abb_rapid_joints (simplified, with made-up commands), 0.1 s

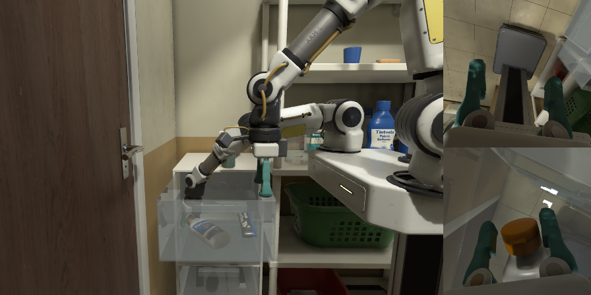R joints -10 93 -42 62 61 33 13, 559 -334 19, 16 -20 -97, -80 -61 0, 52. L joints -18 3 -2 134 0 43 16, 339 97 313, 0 0 -100, 0 -100 0, 72. Torso joints 660. Camera 418 594 471, 2 -99 -16, -100 -2 0
T_ROB_R: MoveAbsJ [-10.3,92.6,-42.3,61.7,61.2,33.1,13.0], v10, fine, tool0;
T_ROB_R: g_MoveTo 52.3;
T_ROB_L: MoveAbsJ [-18.2,3.4,-2.0,133.6,0.4,43.0,15.8], v10, fine, tool0;
T_ROB_L: g_MoveTo 72.0;
Set_torso [659.9];

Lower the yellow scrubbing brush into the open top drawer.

T_ROB_R: MoveAbsJ [-11.4,89.6,-41.9,65.5,61.1,32.9,11.5], v200, fine, tool0;
T_ROB_L: MoveAbsJ [-18.2,3.3,-2.0,133.7,0.4,43.0,15.8], v10, fine, tool0;
